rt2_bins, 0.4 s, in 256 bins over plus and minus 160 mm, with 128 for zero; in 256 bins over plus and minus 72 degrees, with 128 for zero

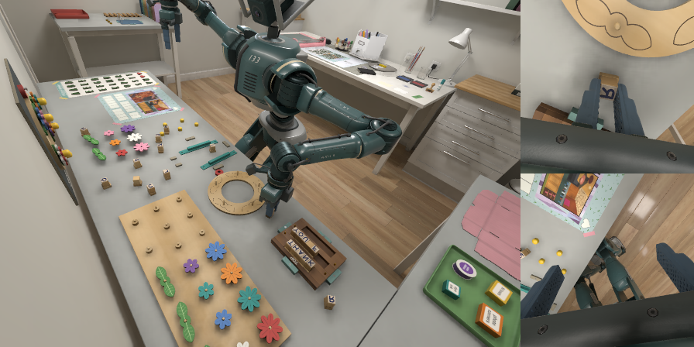R 331 -331 282, 0 -1 -100, -51 -86 1, 110. L 215 482 29, 0 1 -100, -85 -52 -1, 17. Base. Camera 517 865 598, -40 -64 -66, -90 42 13

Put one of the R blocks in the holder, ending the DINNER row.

0 128 128 128 128 128 128 0 125 133 169 128 128 138 232 128 128 128
